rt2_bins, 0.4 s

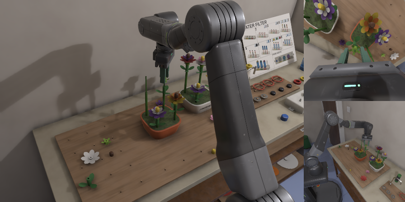R 665 83 238, 0 0 -100, -87 49 0, 37. Base. Camera -200 301 794, 78 -15 -60, -19 -98 0

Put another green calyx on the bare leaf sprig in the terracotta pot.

0 128 128 112 128 128 128 147 128 128 128
